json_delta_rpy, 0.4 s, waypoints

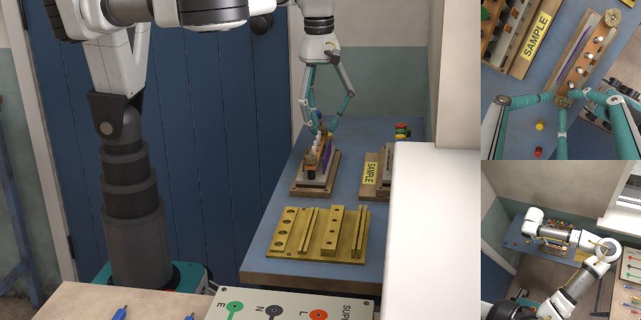R 492 -43 78, 1 0 -100, -100 0 -1, 28, tips 0 -21 200, 19 9 200, -16 12 199. Base. Camera 668 -1287 569, -25 88 -41, 97 25 -7

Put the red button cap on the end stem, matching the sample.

{"arm": {"position": {"x": -0.3, "y": 2.3, "z": 11.9}, "rotation": {"roll": 0.2, "pitch": 0.2, "yaw": 0.3}, "thumb": {"thumb_x": 0.0, "thumb_y": 0.4, "thumb_z": 0.0}, "index": {"index_x": -1.7, "index_y": 0.4, "index_z": -0.5}, "middle": {"middle_x": -1.3, "middle_y": -2.0, "middle_z": 0.2}}, "base": {"forward": 0.1, "left": 0.3, "turn_left": 0.0}}
